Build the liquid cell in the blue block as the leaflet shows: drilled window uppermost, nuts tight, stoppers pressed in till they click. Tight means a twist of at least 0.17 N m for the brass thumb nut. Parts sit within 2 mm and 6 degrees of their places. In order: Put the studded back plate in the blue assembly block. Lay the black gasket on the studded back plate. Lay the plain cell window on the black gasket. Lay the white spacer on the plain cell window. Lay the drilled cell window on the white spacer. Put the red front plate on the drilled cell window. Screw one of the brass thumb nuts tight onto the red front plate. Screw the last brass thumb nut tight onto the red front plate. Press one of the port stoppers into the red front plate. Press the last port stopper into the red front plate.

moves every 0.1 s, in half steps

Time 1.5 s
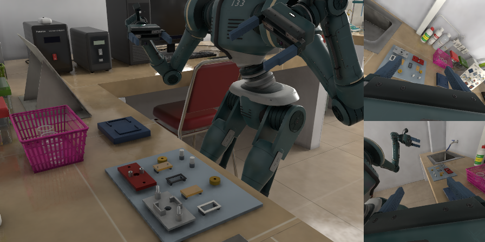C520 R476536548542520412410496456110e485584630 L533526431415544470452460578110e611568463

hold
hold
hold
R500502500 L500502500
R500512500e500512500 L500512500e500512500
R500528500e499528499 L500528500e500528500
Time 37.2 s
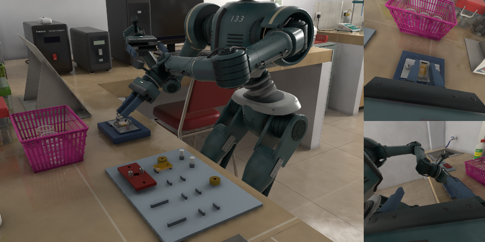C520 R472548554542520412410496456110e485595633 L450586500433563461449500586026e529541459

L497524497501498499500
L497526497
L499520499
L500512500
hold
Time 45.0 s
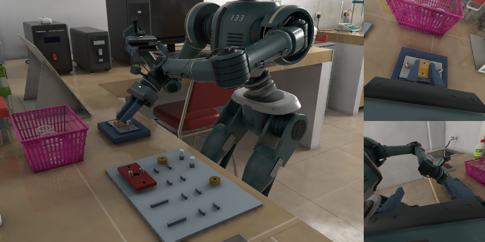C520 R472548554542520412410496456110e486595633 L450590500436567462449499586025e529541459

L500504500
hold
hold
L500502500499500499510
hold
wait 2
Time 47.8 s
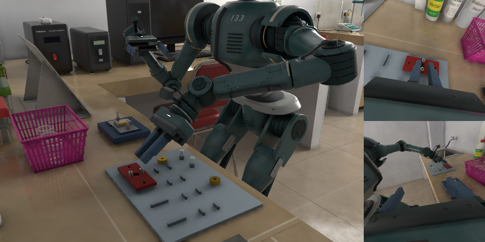C520 R472548554542520412410496456110e485595633 L473587426432561460449500586018e584534437

hold
hold
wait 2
L499514499
L496528498501498499500
L496528498
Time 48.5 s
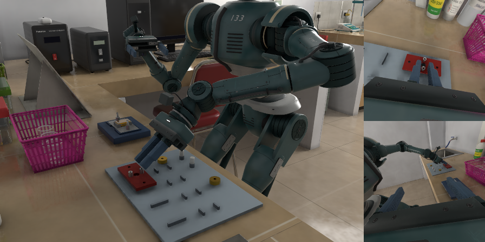C520 R472548554542520412410496456110e485595633 L473590426432562460449499586018e582536437

L497520500500500500500
hold
hold
hold
L501500499500500500482
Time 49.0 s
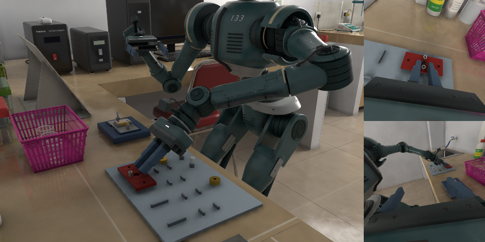C520 R472548554542520412410496456110e485595633 L472593426432562460449499586018e582537437

hold
hold
hold
hold
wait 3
L499482501
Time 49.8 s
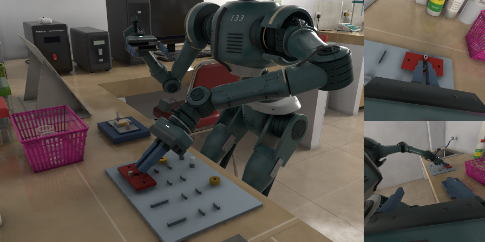C520 R472548554542520412410496456110e485595633 L473593426432562460449499586009e582537437

L498460504e501480499
L497436511e506468497
L494426522
L487434548
L481452573
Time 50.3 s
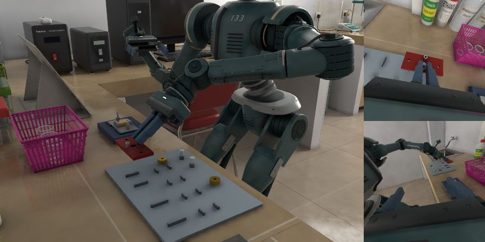C520 R472548554542520412410497456110e485595633 L471576434432562460449500586009e581531437

L478474590
L476490597e442498505
L476500597e436500508
L476500597e426500515
L475500598
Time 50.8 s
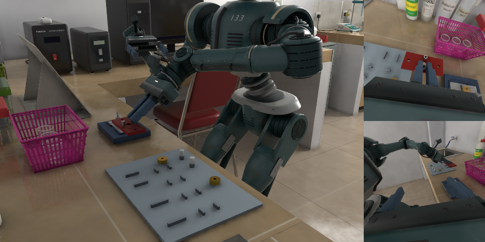C520 R472548554542520412410497456110e486595633 L465574458432562460449500586009e565530439

L476500597
L476500597
L476500597e417502537
L476500597
L476500597
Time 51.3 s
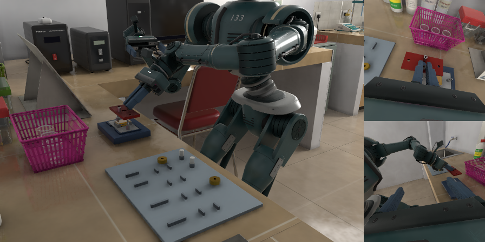C520 R472548554542520412410496456110e486595633 L457574488432562460449499586009e542532448

L479510586
L482518572
L489526546
L494528522499502501500
L498520507
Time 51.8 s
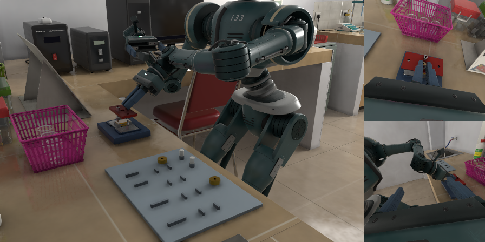C520 R472548554542520412410496456110e486595633 L454580502432562460449500586009e529537458

hold
hold
hold
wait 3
L499508499500498500500e497498503
L497516500e497502503
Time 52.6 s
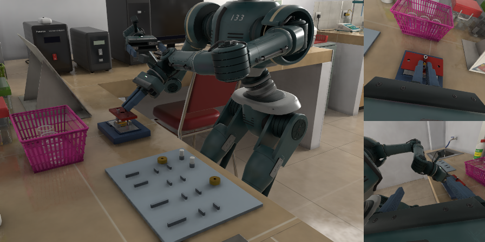C520 R472548554542520412410496456110e486595633 L454582501432562460449500586009e529537458

L497518500e500506500
L500520500
L500518500
L500516500
L500510500
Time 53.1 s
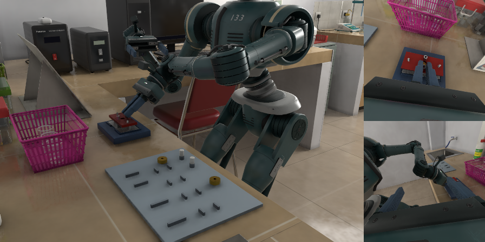C520 R472548554542520412410496456110e486595633 L453586502432562460449499586009e529540459

hold
hold
L500502500500500500510
hold
hold
hold
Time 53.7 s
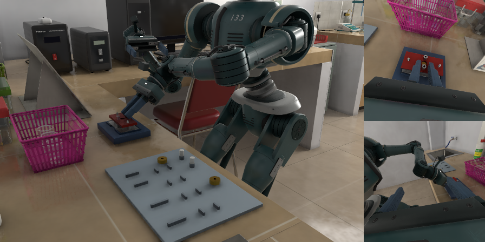C520 R472548554542520412410496456110e486595633 L453587502432561460449499586019e529540459

hold
hold
L501482499
L503464494503498500500
L512462478509492495500
L524474455514484489504
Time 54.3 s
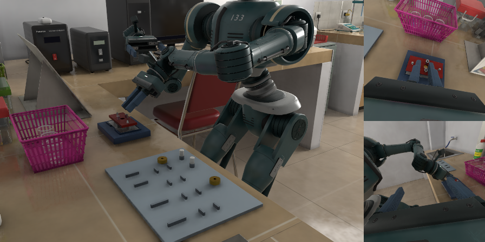C520 R472548554542520412410496456110e486595633 L455580498436565460445497583019e530537457

L536486433525474482500
L545498419532466478505e555490456
L549506415536464477500
L549506415536464477500
L549506415533464477500
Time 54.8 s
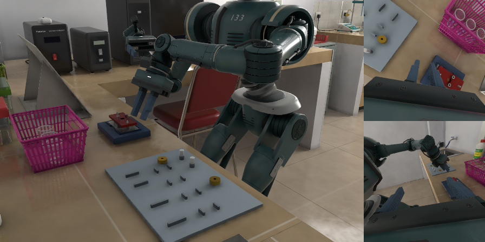C520 R472548554542520412410496456110e486595633 L468580476464587468420489559026e545536446

L549504415533464477504
L549504418533466477500
L550506419533466477503
L547510422535464476500
L543514429533466477500
